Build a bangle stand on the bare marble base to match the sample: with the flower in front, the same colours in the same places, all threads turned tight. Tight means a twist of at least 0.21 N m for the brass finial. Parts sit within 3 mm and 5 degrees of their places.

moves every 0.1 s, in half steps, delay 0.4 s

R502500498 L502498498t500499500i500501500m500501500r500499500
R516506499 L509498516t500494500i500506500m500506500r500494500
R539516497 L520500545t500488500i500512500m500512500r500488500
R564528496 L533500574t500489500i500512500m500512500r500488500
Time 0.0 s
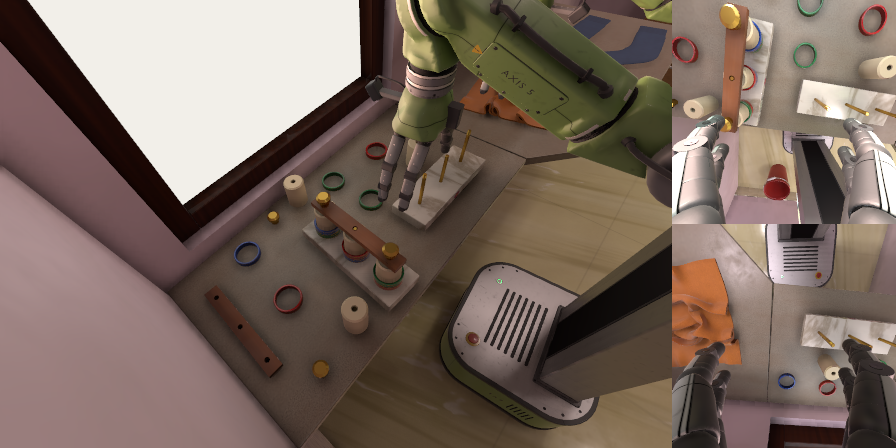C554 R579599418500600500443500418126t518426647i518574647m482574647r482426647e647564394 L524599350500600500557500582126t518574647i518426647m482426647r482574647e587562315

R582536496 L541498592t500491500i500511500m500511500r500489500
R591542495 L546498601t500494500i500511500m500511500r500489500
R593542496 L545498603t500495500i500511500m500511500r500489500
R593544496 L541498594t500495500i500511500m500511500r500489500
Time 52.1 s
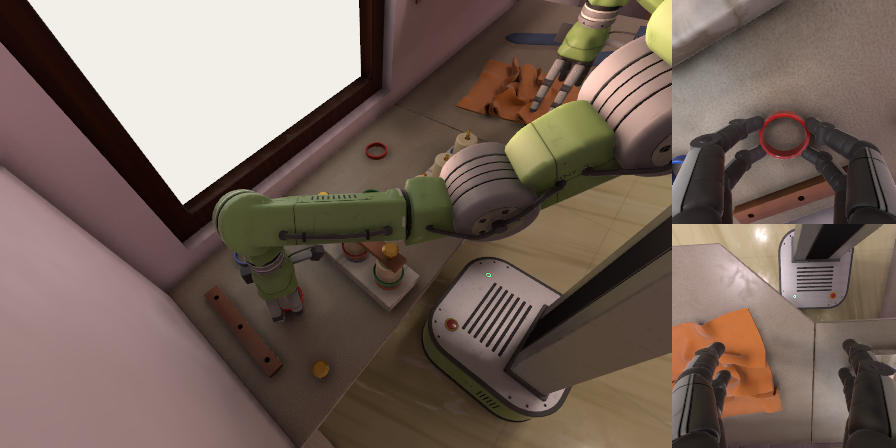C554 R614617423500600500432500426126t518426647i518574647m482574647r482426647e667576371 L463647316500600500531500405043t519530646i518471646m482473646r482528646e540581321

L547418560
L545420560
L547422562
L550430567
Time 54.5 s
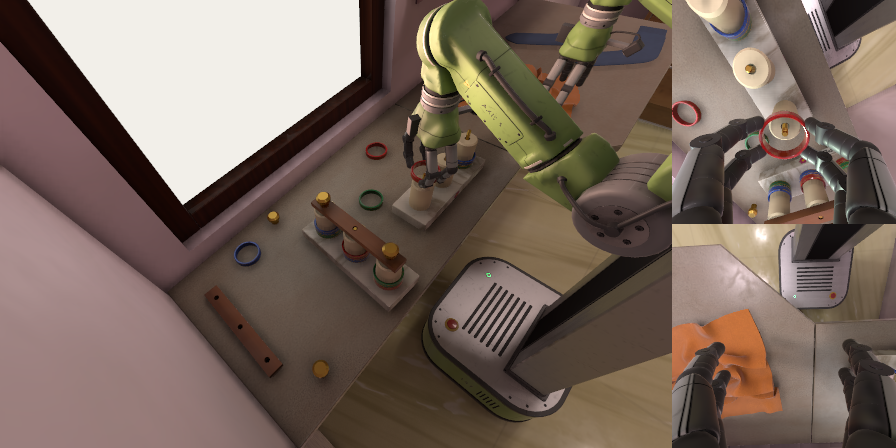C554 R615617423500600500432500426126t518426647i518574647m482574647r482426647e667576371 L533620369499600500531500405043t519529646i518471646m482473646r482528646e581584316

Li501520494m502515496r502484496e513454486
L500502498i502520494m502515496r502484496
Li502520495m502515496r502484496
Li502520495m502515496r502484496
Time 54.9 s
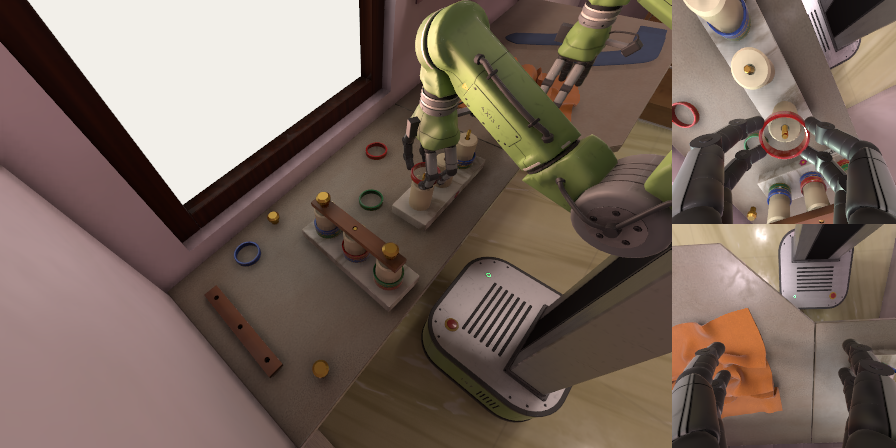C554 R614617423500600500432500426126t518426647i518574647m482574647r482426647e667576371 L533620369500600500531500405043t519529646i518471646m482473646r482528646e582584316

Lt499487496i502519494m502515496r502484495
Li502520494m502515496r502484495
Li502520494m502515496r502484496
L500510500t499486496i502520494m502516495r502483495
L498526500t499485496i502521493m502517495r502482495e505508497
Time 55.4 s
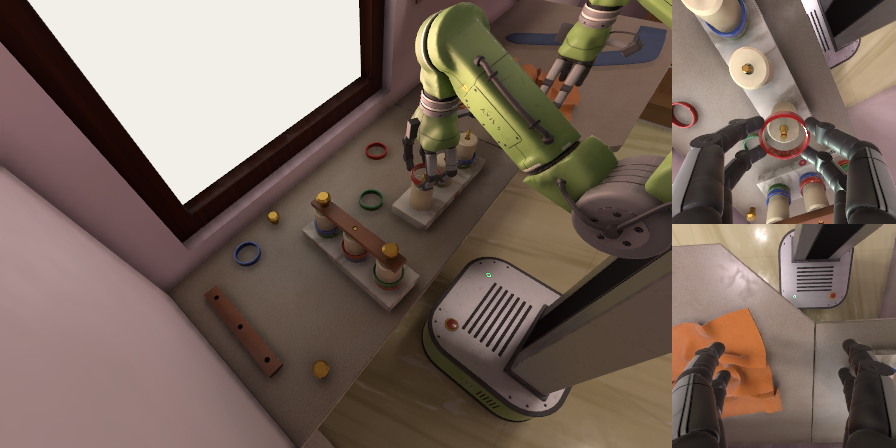C554 R614617423500600500432500426126t518426647i518574647m482574647r482426647e667576371 L533621369500600500531500405043t519530646i518471646m482473646r482528646e582584316

L498540500i502521493m502517495r502482495
L500548500502498500500i502521493m502517495r502482495
L500560500i502521494m502517495r502482495
L500572500i502521494m502517495r502483495
L500562500i502521494m502517495r502483495
L502540500i502521494m502517495r502483495
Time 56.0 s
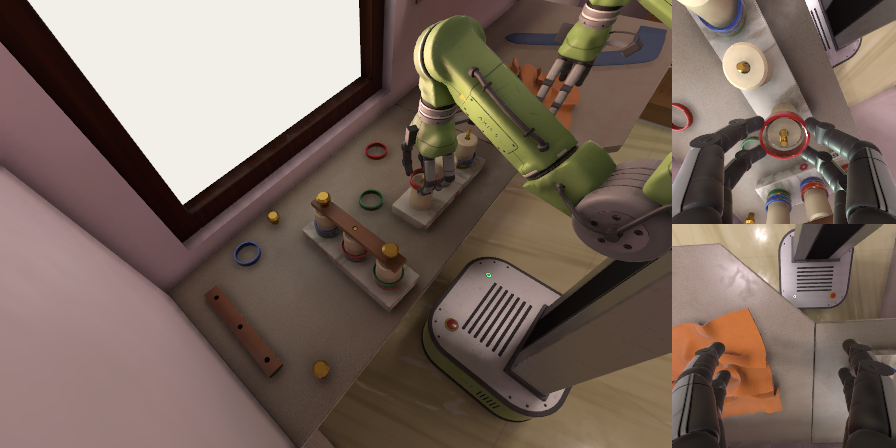C554 R614617423500600500432500426126t518426647i518574647m482574647r482426647e667576371 L533625369500600500531500405043t519530646i518471646m482473646r482528646e582586315

L500520498i502521494m502517495r502483495
L500508498500500500500t499488497i502518495m502514496r502485496
Lt500495499i501508499m501506499r501494499
L500498500t500501500i500499500m500499500r500501500
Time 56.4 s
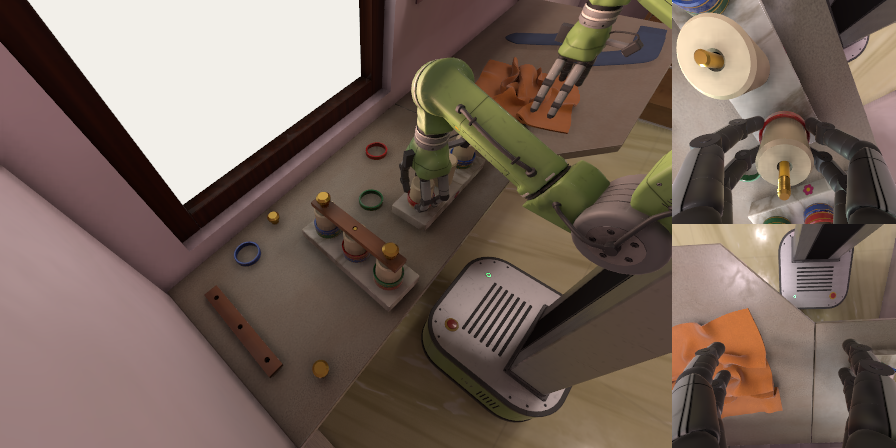C554 R614617423500600500432500426126t518426647i518574647m482574647r482426647e667576371 L533639369500600500531500405043t519530646i518471646m482473646r482528646e584591314

Lt500501500r500501500
L500498500t500502500i500498500m500498500r500501500
Lt500502500m500498500r500502500
Lt500504500i500496500m500495500r500505500
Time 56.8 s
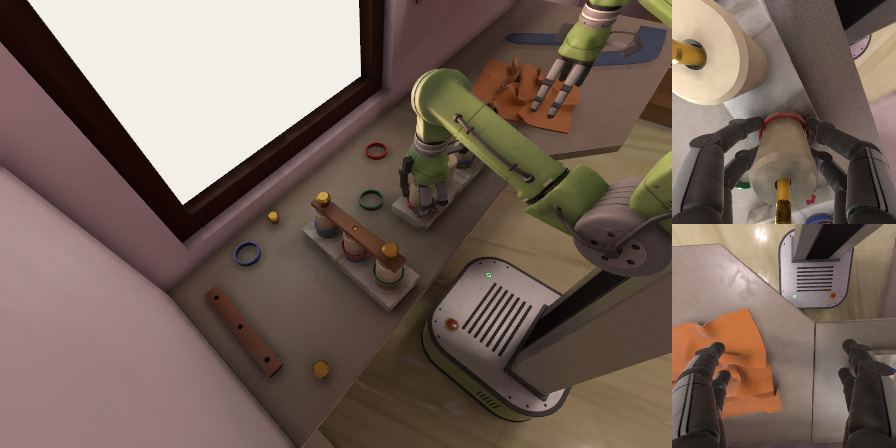C554 R614617423500600500432500426126t518426647i518574647m482574647r482426647e667576371 L533641369500600500531500405044t519530646i518470646m482472646r482528646e584591313

Lt500504500i500496500m500494500r500507500
Lr500505500
Lt500501500
L500488500
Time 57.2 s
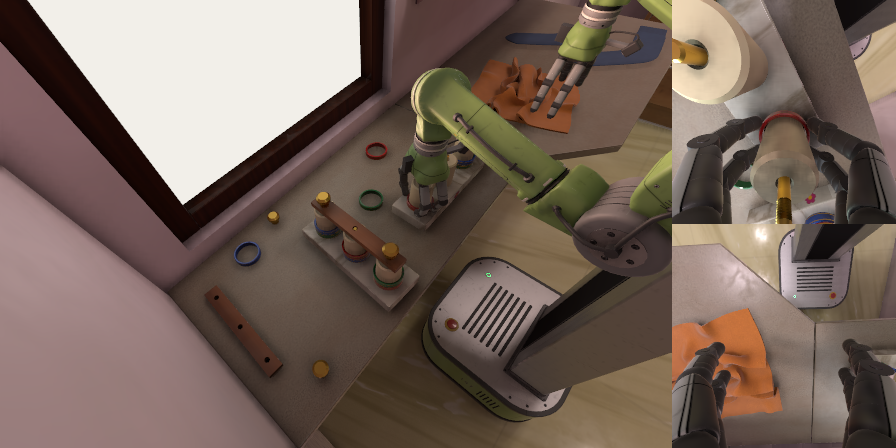C554 R614617423500600500432500426126t518426647i518574647m482574647r482426647e667576371 L533641369500600500531500405049t519533646i518468646m482470646r482530646e584591313

L500462500
L500432500
L500410500
L496406501500502500500
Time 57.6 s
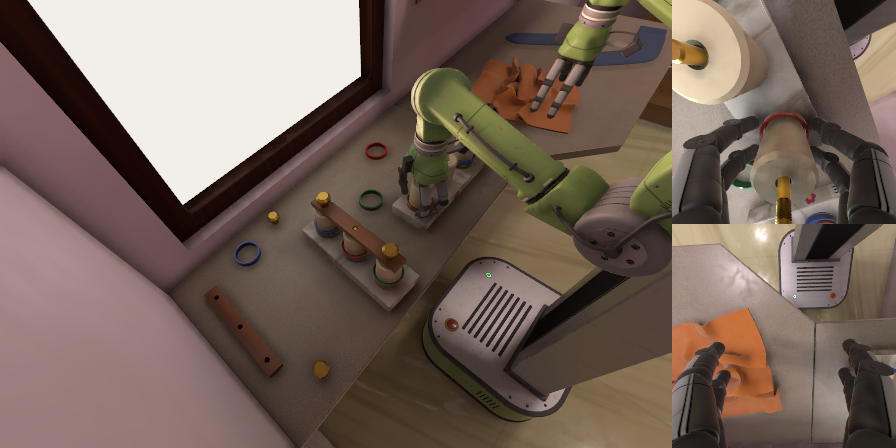C554 R614617423500600500432500426126t518426647i518574647m482574647r482426647e667576371 L533641369500600500531500405056t519536646i518464646m482465646r482536646e584591313

L483420505500506500500
L466444510498510500500
L448470516498514500500
L437502520498518500500
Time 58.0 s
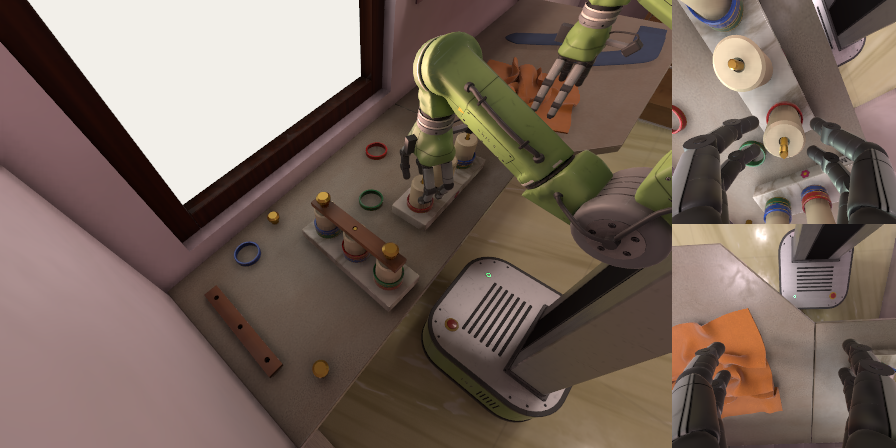C554 R614617423500600500432500426126t518426647i518574647m482574647r482426647e667576371 L533626369500600501531501405056t519536646i518464646m482465646r482536646e583588315

L431538521500520500500
L431564521500520500500
L433576522500522500500
L444576518502518502500
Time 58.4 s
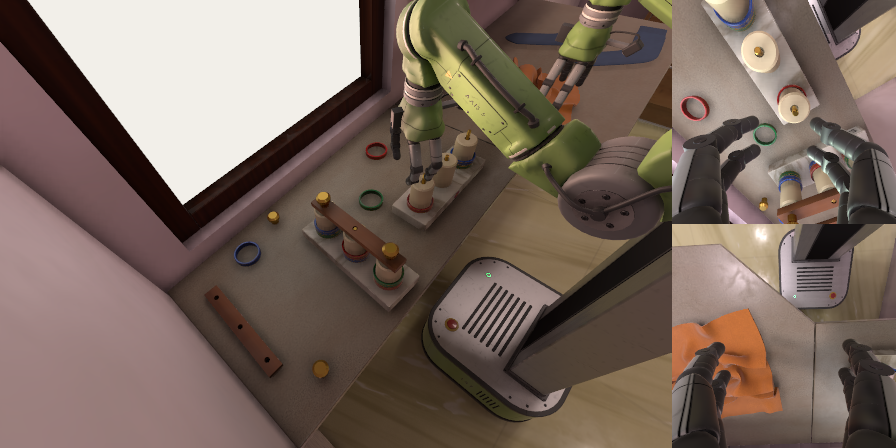C554 R614617423500600500432500426126t518426647i518574647m482574647r482426647e667576371 L525616372500600500523500403056t519536646i518464646m482465646r482536646e578581321

L461568513502512502500
L478550506
L493526503502502502500
hold
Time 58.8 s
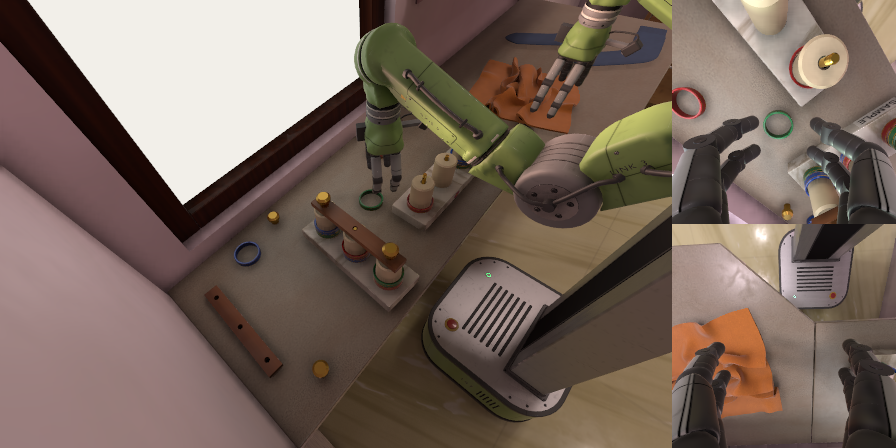C554 R614617423500600500432500426126t518426647i518574647m482574647r482426647e667576371 L511630376501600499508499400056t519536646i518464646m482465646r482536646e568587329

hold
hold
hold
L500520498
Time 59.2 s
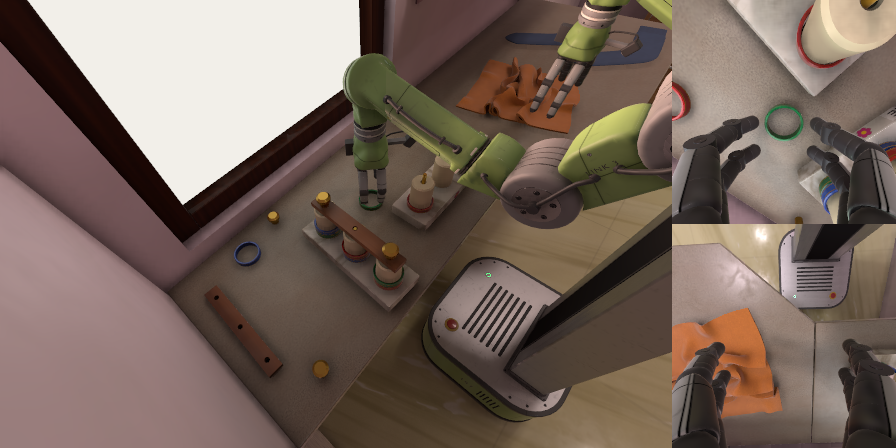C554 R614617423500600500432500426126t518426647i518574647m482574647r482426647e667576371 L506638378501600500505500400056t519536646i518464646m482465646r482536646e565590331

L500540498
L500546498
L500538498t500498500i500503500m500502500r500498500
L502526498t500495500i500505500m500504500r500495500
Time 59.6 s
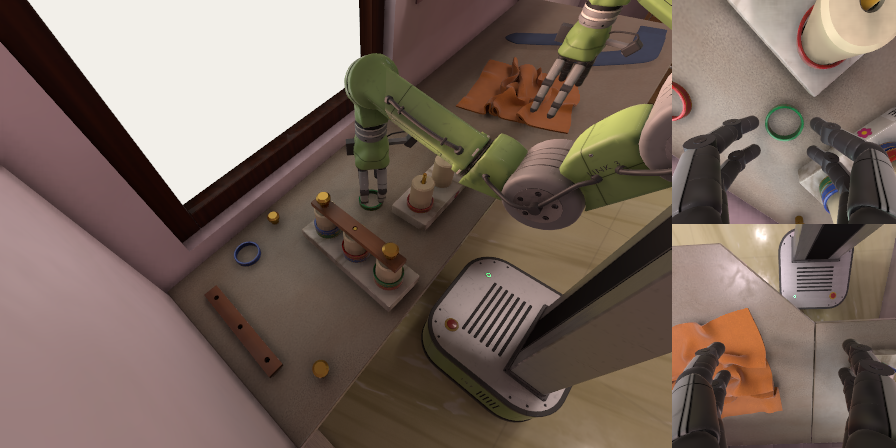C554 R614617423500600500432500426126t518426647i518574647m482574647r482426647e667576371 L506639378500600500505500400056t519536646i518464646m482465646r482536646e566590331

hold
L500502500t500496500i500505500m500504500r500496500
Lt500496500i500504500m500504500r500496500
Li500505500m500505500r500495500
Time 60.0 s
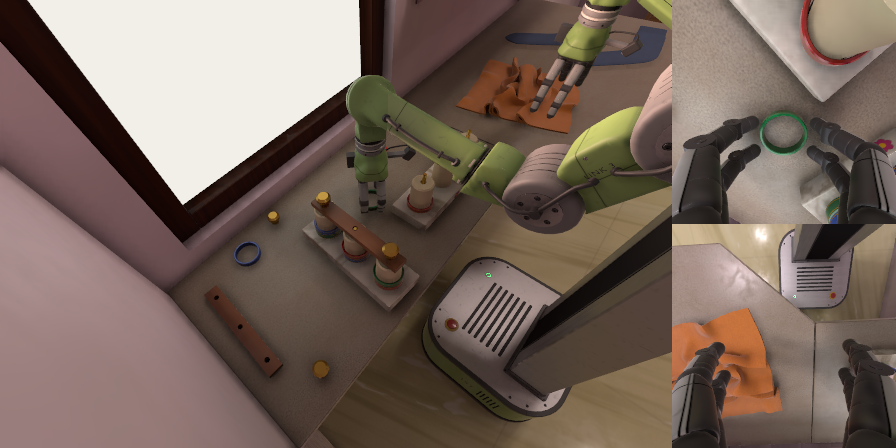C554 R614617423500600500432500426126t518426647i518574647m482574647r482426647e667576371 L506648377501600500505500400054t519535646i518465646m482465646r482535646e566592330

Lt500486496i500521494m500520494r500479494
L502494498t500476492i500535486m500534487r500466487
L507472497i500535486m500533487r500466487
L513444496500498502500t499481494i500529490m500527491r500472490
L528422491500492502500t499484495i500524492m500522493r500476492
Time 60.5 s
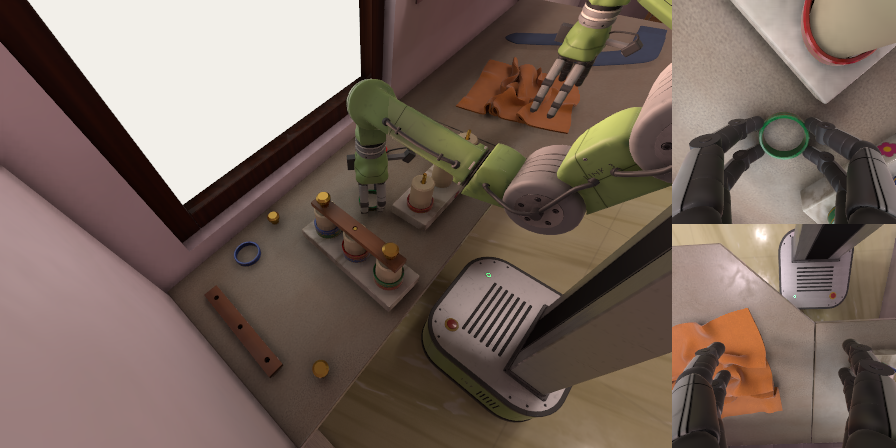C554 R614617423500600500432500426126t518426647i518574647m482574647r482426647e667576371 L506648377500600500505500400044t519530646i518470647m482470646r482530646e567592330

L543410488500488500500t499486496i500521494m500519495r500479494
L550406485500484498500t499488497i500519495m500517496r500481495
L552408484500482498500t499489497i500517495m500516496r500483495
L556414484498482498500t499490497i500516495m500515496r500484496
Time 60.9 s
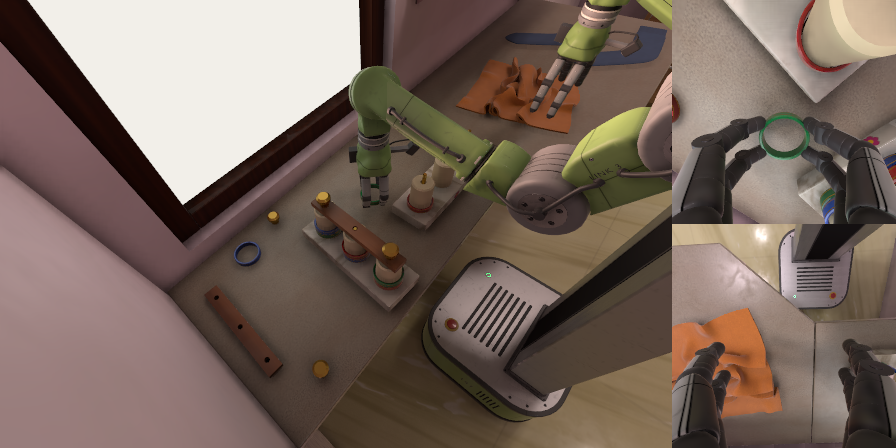C554 R614617423500600500432500426126t518426647i518574647m482574647r482426647e667576371 L508641377499600500506500400039t519528646i518472646m482473645r482528646e567591329

L558426483498484500500m500514496r500485496
L561458481498484500500t500491498i500515496
L561492481498484498500
L548524485500486498500
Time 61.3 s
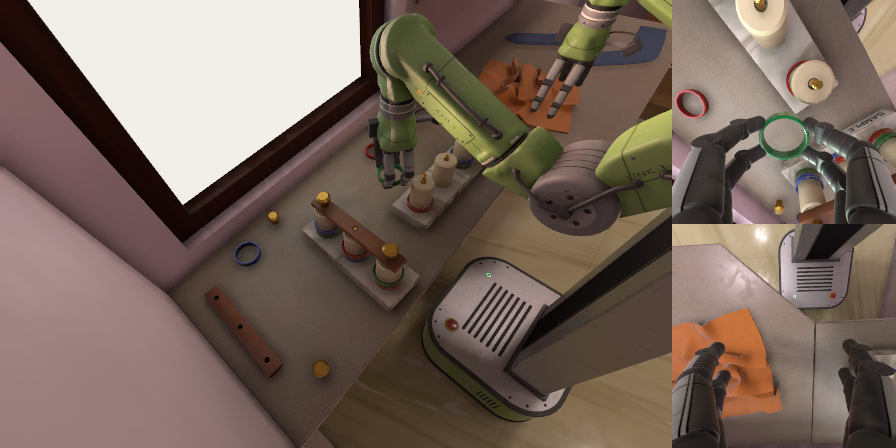C554 R614617423500600500432500426126t518426647i518574647m482574647r482426647e667576371 L518622374499600501517501401040t519528646i518472646m482472646r482528646e572587326

L533540490500492498500
L515530497
hold
L500502500
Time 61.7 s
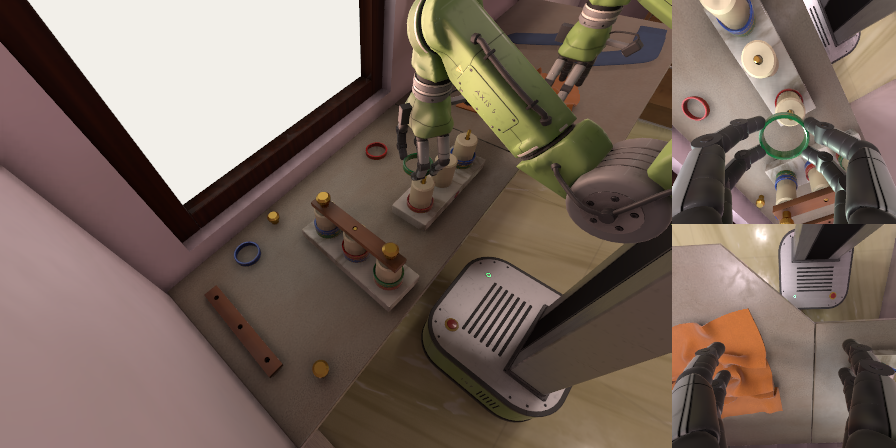C554 R614617423500600500432500426126t518426647i518574647m482574647r482426647e667576371 L530615370499600500528500404041t519529646i518472646m482472646r482528646e579581319

hold
L502500498500498500500
hold
hold
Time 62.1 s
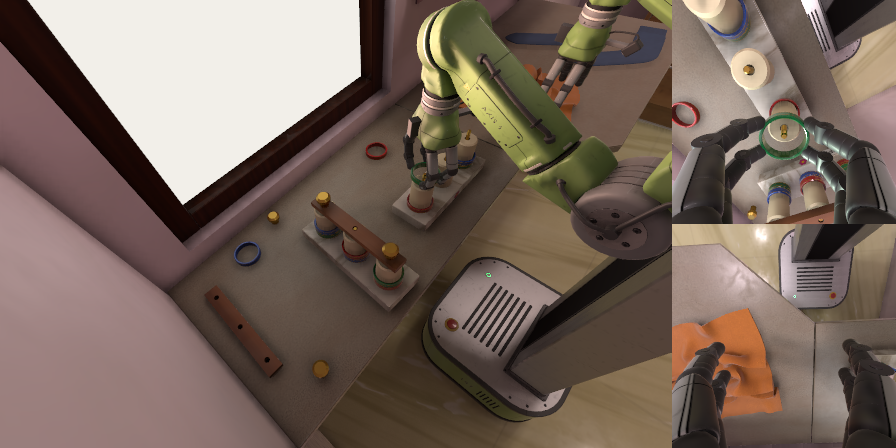C554 R614617423500600500432500426126t518426647i518574647m482574647r482426647e667576371 L533620369499600500530500405041t519529646i518472646m482472646r482528646e582585316

L498514502
L496528501e500508500
L496536501e505506497
L500540500500500498500e507504493
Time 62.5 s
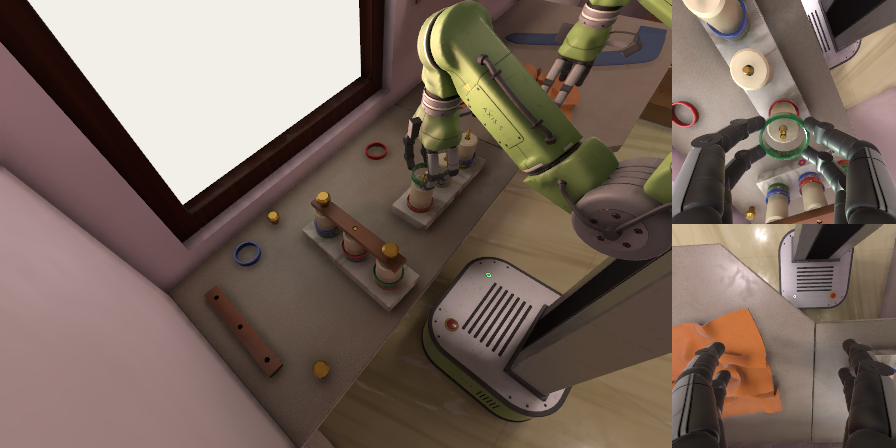C554 R614617423500600500432500426126t518426647i518574647m482574647r482426647e667576371 L533620369499600500531500405041t519529646i518472646m482472646r482528646e582585316

L502552498
L502562500
L500552500
L500532500
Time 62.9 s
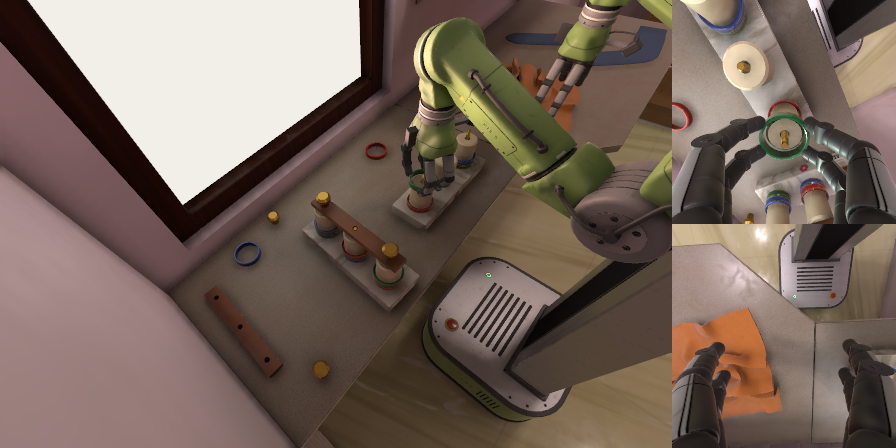C554 R614617423500600500432500426126t518426647i518574647m482574647r482426647e667576371 L533626369500600500531500405041t519529646i518472646m482472646r482528646e582586315

L500514500
L500506498t499492498i500512497m500510497r500489497
Lt500497499i500504499m500504499r500496499
L500498498t500501500i500499500m500499500r500501500
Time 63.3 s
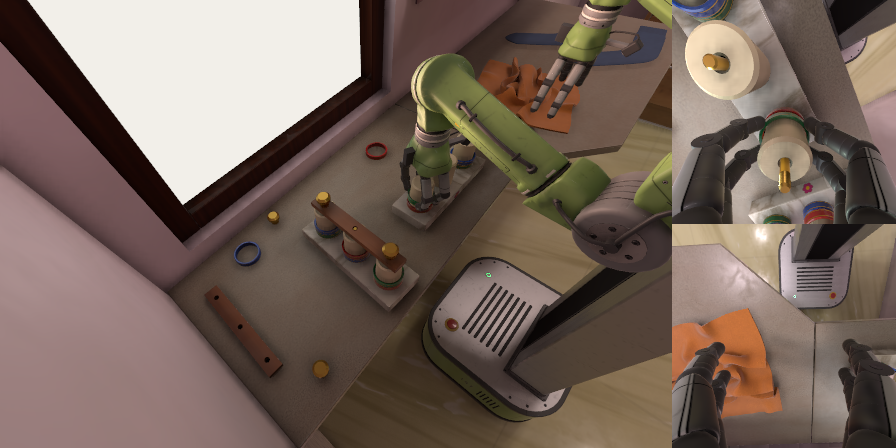C554 R614617423500600500432500426126t518426647i518574647m482574647r482426647e667576371 L533637369501600500531500405041t519529646i518472646m482472646r482528646e584589314

L500498500t500501500i500499500m500499500r500501500
Lt500502500i500498500m500498500r500502500
Lt500502500i500498500m500498500r500502500
Lt500505500i500495500m500495500r500505500
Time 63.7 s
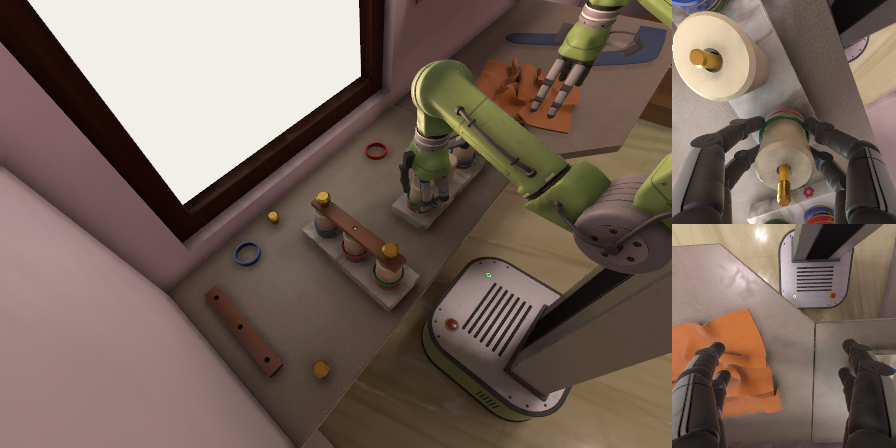C554 R614617423500600500432500426126t518426647i518574647m482574647r482426647e667576371 L533638369500600500531500405042t519529646i518471646m482471646r482529646e584590314

Lt500505500i500495500m500495500
hold
L500484500m500497501
L500456500t499500501r500501501
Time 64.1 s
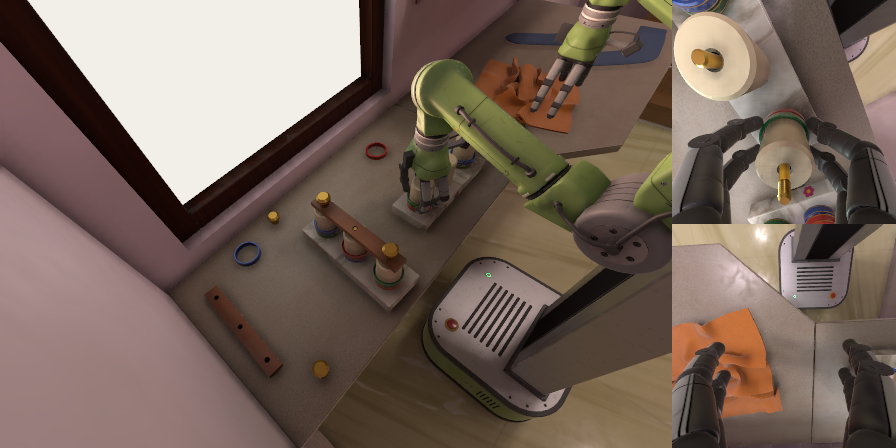C554 R614617423500600500432500426126t518426647i518574647m482574647r482426647e667576371 L533638369500600500531500405047t519532646i518469646m482469646r482532646e584590314

L500428500
L498408502
L482404511498504500500
L457416524498508500500
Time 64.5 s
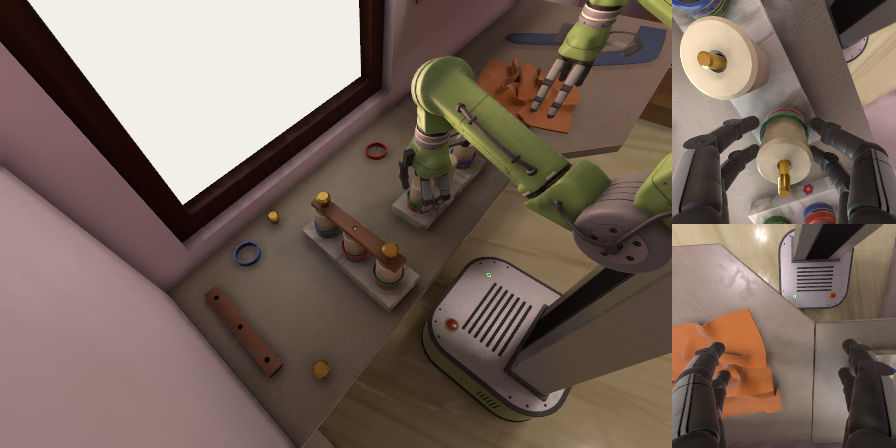C554 R614617423500600500432500426126t518426647i518574647m482574647r482426647e667576371 L533636369500600500531500405055t519536646i518464646m482464646r482535646e584590314

L433440532500512500500
L420464533500516500500
L411478519500518500500
L403482497500520502500
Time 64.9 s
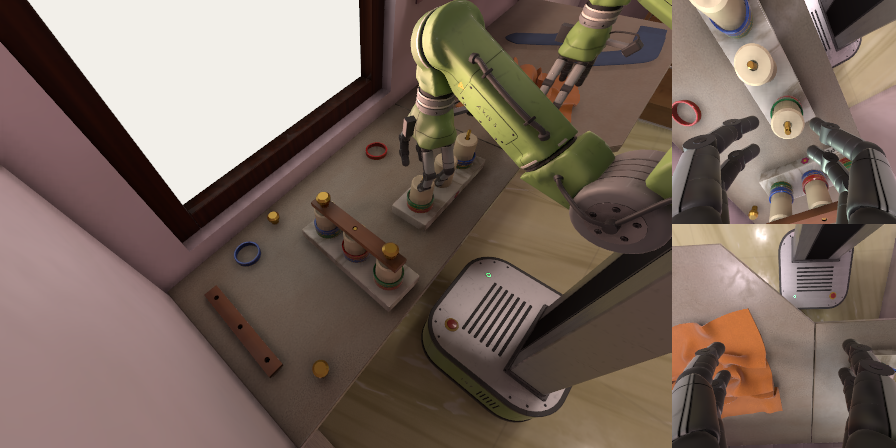C554 R614617423500600500432500426126t518426647i518574647m482574647r482426647e667576371 L530618371500600500529500404055t518536647i518464646m482464647r482536647e581583317

L399484476500520502500
L401486462500522502500
L403488455502520502500
L401490452502520502500
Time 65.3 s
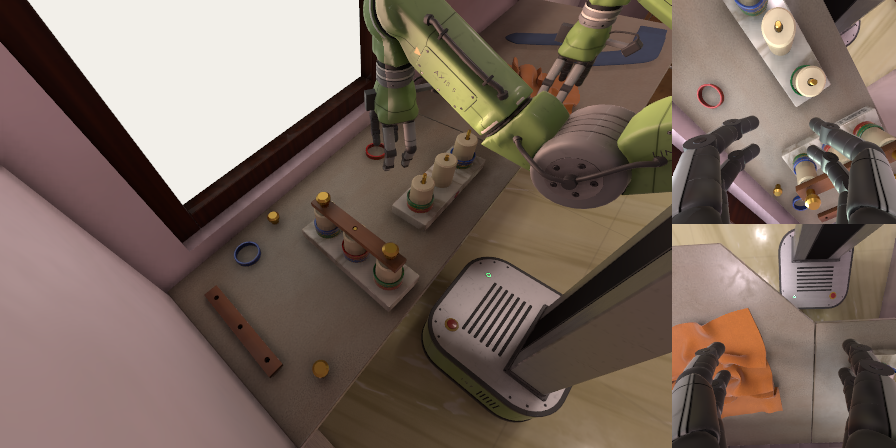C554 R614617423500600500432500426126t518426647i518574647m482574647r482426647e667576371 L513610376501600500518499402055t518536647i518464646m482464647r482536647e569575328

L401496452500518502500
L403506453499518504500
L405522453499516504500
L411540456499516504500
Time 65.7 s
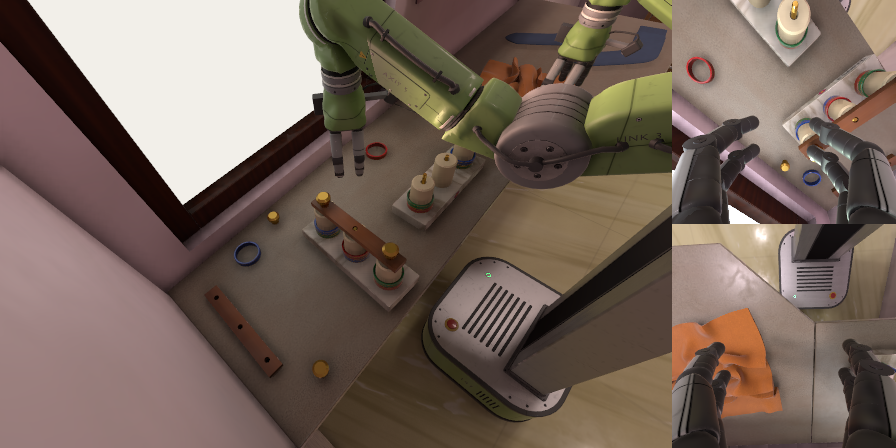C554 R614617423500600500432500426126t518426647i518574647m482574647r482426647e667576371 L493608368501600500504500400055t518536647i518464646m482464647r482536647e557571334

L414550459500518502500
L418556460501518504500
L418558460501518504500
L418558460501518504500
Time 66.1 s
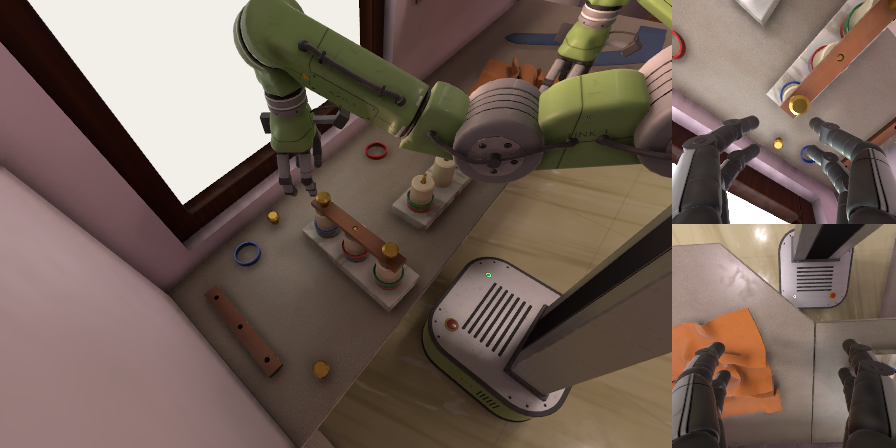C554 R614617423500600500432500426126t518426647i518574647m482574647r482426647e667576371 L473611359501600500491500400055t518536647i518464646m482464647r482536647e544569335

L418556462499518504500
L418558462499518504500
L429558466501514504500
L450554476501508504500
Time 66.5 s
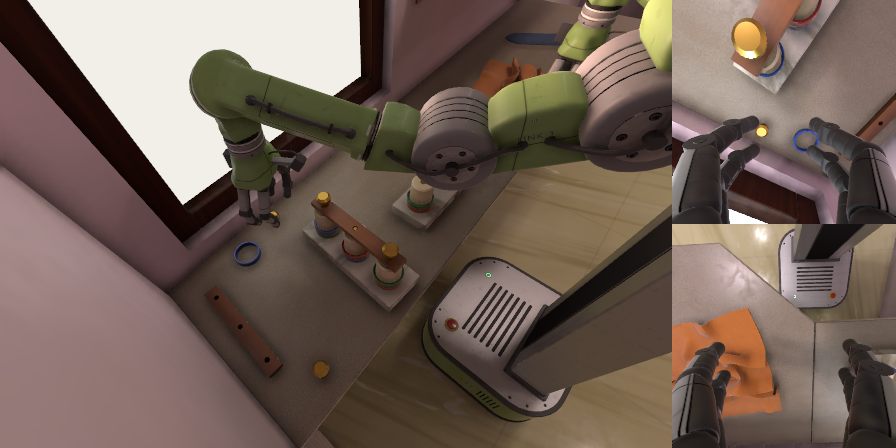C554 R614617423500600500432500426126t518426647i518574647m482574647r482426647e667576371 L455622351501600500478500402055t518536647i518464646m482464647r482536647e531571334

L472540486501504504500
L489520494
L500504500
hold
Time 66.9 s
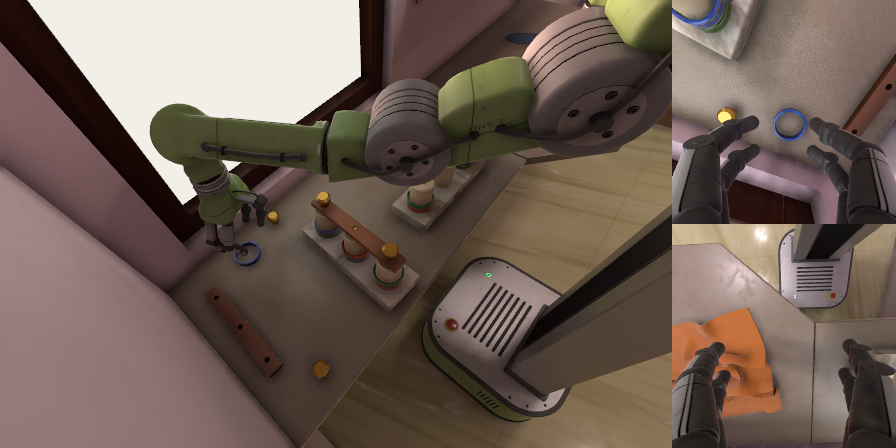C554 R614617423500600500432500426126t518426647i518574647m482574647r482426647e667576371 L439634344502600500467500406055t518536647i518464646m482464647r482536647e516566333

hold
hold
hold
L502498502
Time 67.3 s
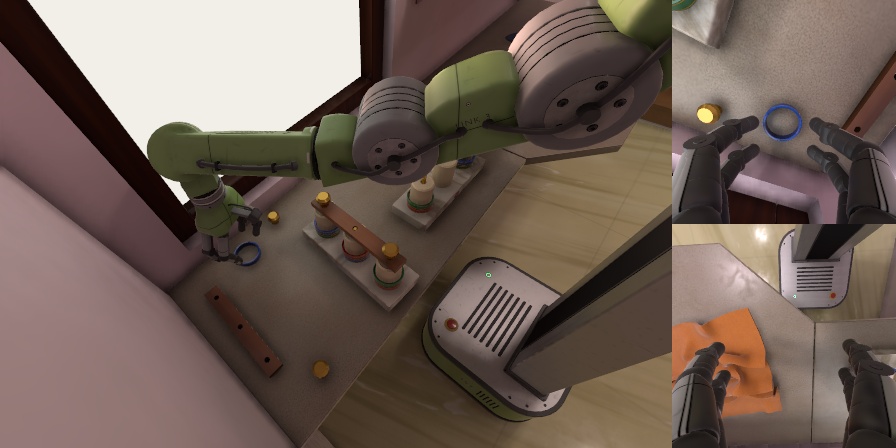C554 R614617423500600500432500426126t518426647i518574647m482574647r482426647e667576371 L437638343500600500466500406055t518536647i518464646m482464647r482536647e512564332

L504498503
hold
hold
hold
L502518498
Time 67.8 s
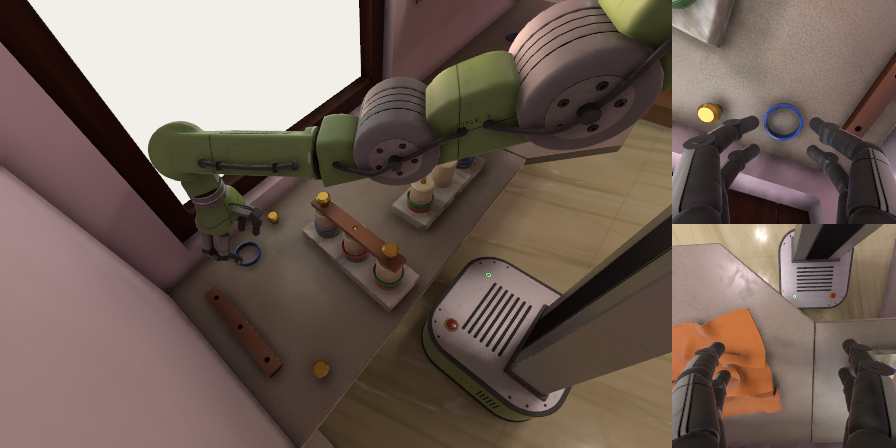C554 R614617423500600500432500426126t518426647i518574647m482574647r482426647e667576371 L437638343500600500466500406055t518536647i518464646m482464647r482536647e513565332

L504538499
L504546499
L502538500t500497500i500502501m500503500r500497500
L502522500t500494500i500505501m500505500r500495500
L502508500m500505500r500495500
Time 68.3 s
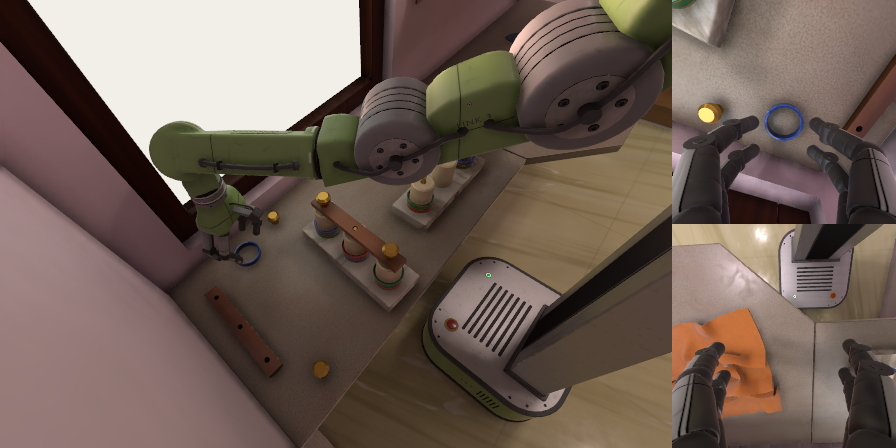C554 R614617423500600500432500426126t518426647i518574647m482574647r482426647e667576371 L437640343500600500466500406055t518536647i518464646m482464647r482536647e512565332

Lt500495500i500505500m500505500r500494500
Lt500496499i500504499m500504499r500496499
Lt500489497i500515496m500514496r500486496
Lt500483494i500525492m500524492r500477492
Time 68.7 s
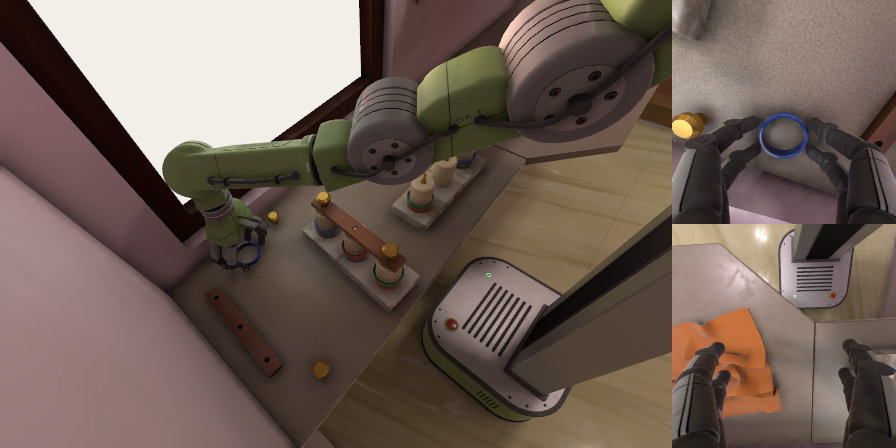C554 R614617423500600500432500426126t518426647i518574647m482574647r482426647e667576371 L437648343500600500466500406051t518533647i518466647m482465647r482534647e511565333

Lt500483495m500523493
Lt500485496i500522494m500520495r500481495
Lt500487496i500520494m500518495r500483495
L504496499i500519495m500517496r500484496
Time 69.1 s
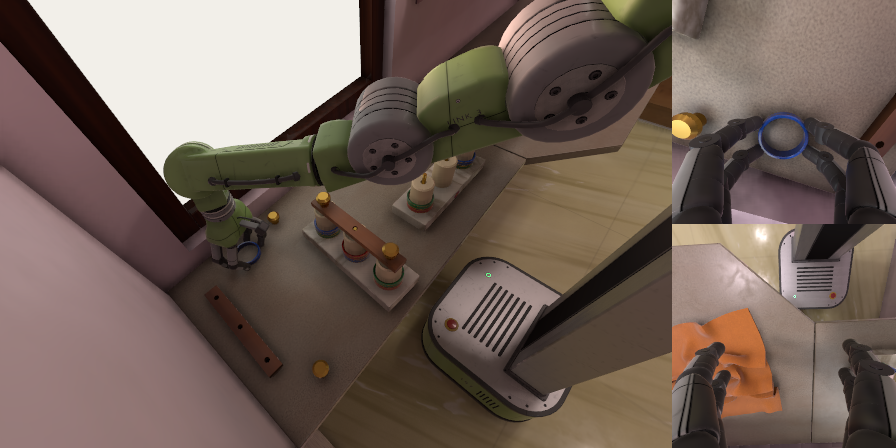C554 R614617423500600500432500426126t518426647i518574647m482574647r482426647e667576371 L437648343500600500466500406044t518529647i518469647m482470646r482529646e511565332

Lt500488496i500518495m500516496
Lt499488497r500485497
L502496500
Lr500484496
L507482503t500488497
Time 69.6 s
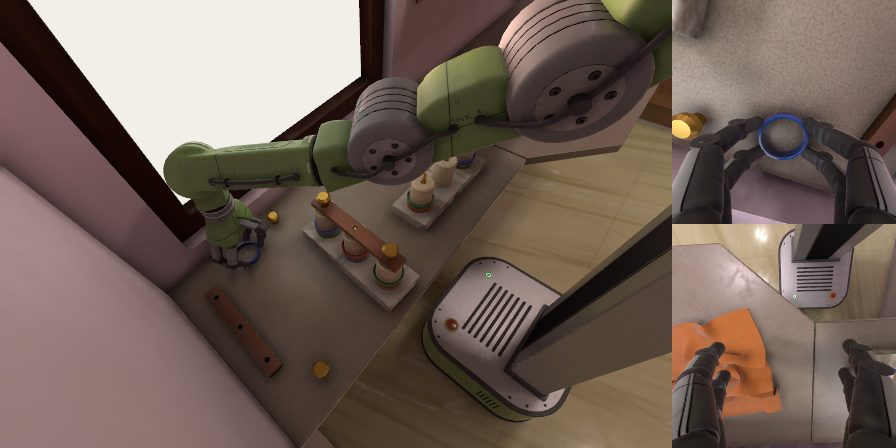C554 R614617423500600500432500426126t518426647i518574647m482574647r482426647e667576371 L437648343500600500466500406042t519528646i518470646m482471646r482528646e511565332

L517454507
L535432517500494500500
L560422528500488500500i500517496m500515497r500485496
L579422536498484500500
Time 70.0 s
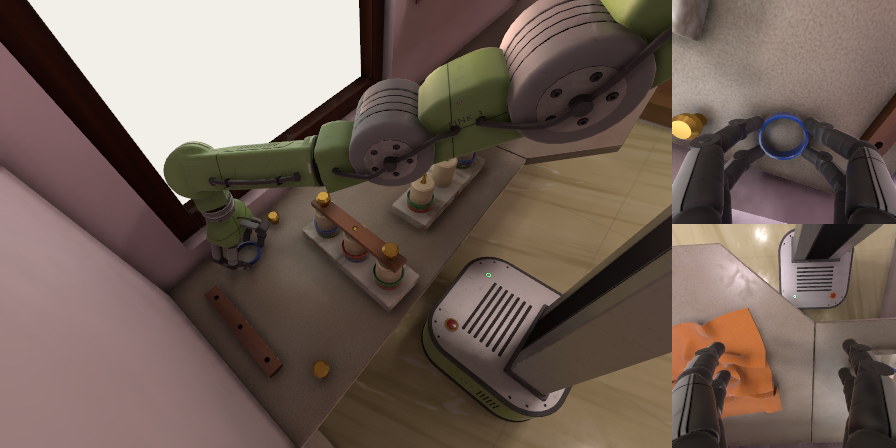C554 R614617423500600500432500426126t518426647i518574647m482574647r482426647e667576371 L437648343500600500466500406042t518528646i518470646m482471646r482528646e511565332

L584424539498482498500
L584424541501480496500
L582424540501480496500t499489497i500516496m500514496r500486496
L584428541500482498500
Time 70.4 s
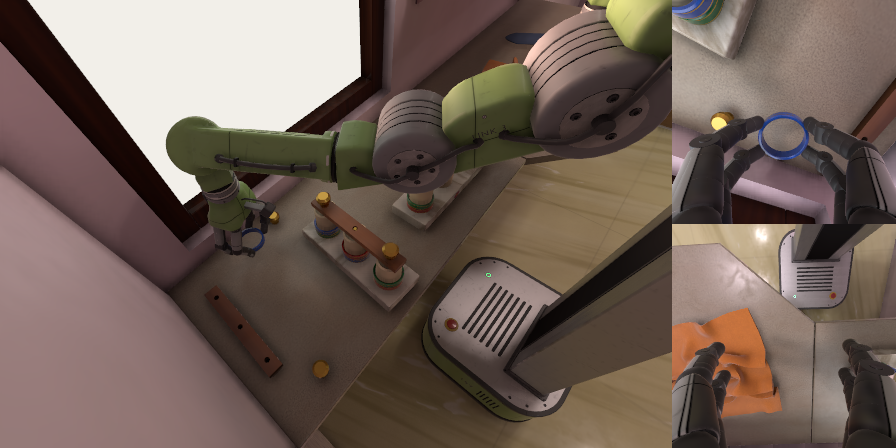C554 R614617423500600500432500426126t518426647i518574647m482574647r482426647e667576371 L443636346499600500470500405042t519528646i518470646m482471646r482528646e520570333

L586434541500482498500i501515497m501513497r501487497
L593450545501482496500
L599472548499482496500i501516496r501486496
L605492549499480496500
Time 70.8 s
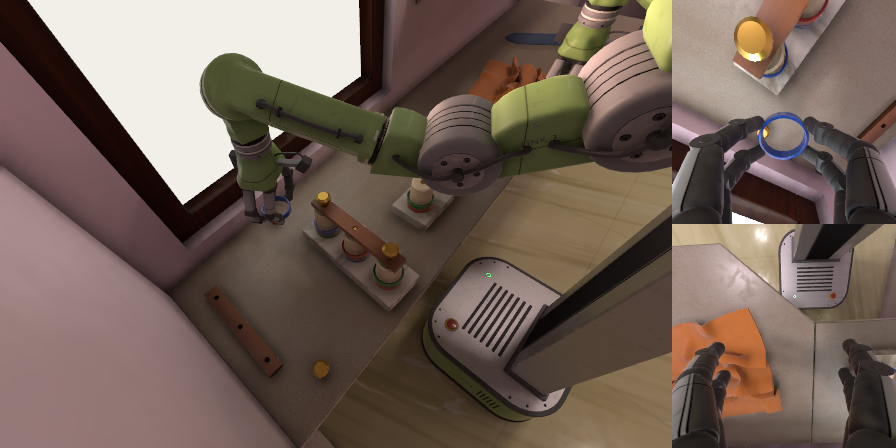C554 R614617423500600500432500426126t518426647i518574647m482574647r482426647e667576371 L460621354499600500483500401042t519528646i518470646m482471646r482528646e534573334

L607504549501478496500
L606510551501478496500
L606514551500476498500
L607514547500476498500i501516496m501514497r501487497
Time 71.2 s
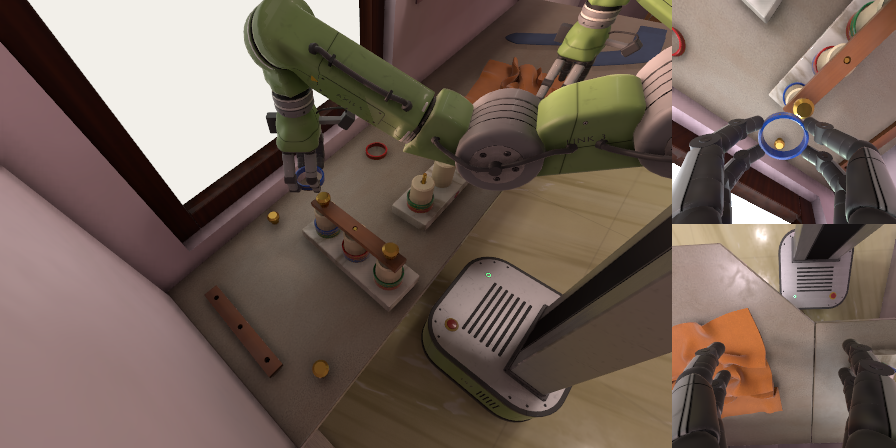C554 R614617423500600500432500426126t518426647i518574647m482574647r482426647e667576371 L479610363498600500496500400042t518528646i518470646m482471646r482528646e547573335

L610512544501476496500
L613510536501476496500
L615510528500476498500
L616514523500478498500
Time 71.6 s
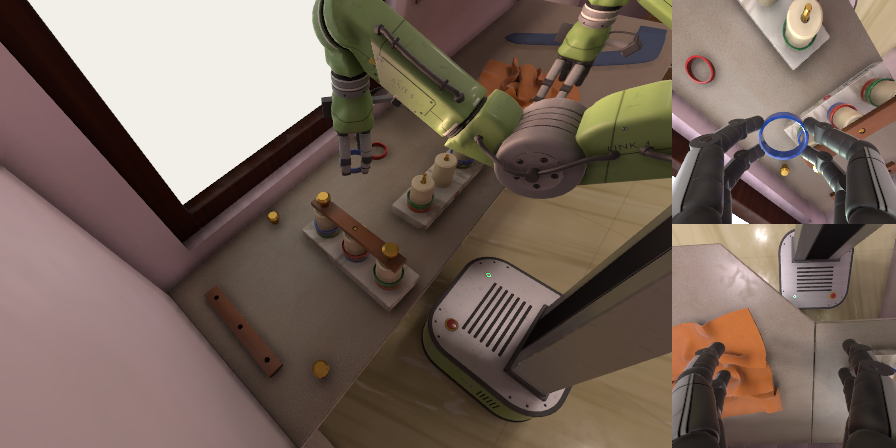C554 R614617423500600500432500426126t518426647i518574647m482574647r482426647e667576371 L500612373499600499512500401042t518528646i518470646m482471646r482528646e561577333

L614520520500478498500
L603526516500480498500
L587530515500484498500
L557524509501490496500
